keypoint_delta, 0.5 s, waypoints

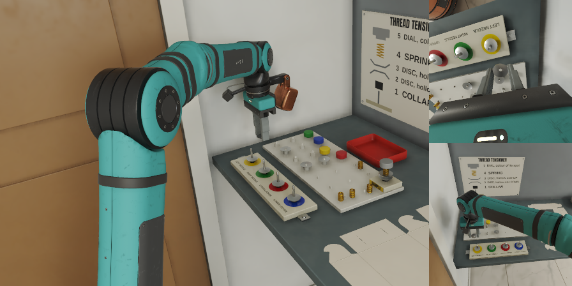R 68 514 1095, 1 100 0, -34 0 94, 31. Camera 600, -6 43 90, 99 14 0

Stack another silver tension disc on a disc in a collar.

R465518472496500504500500493
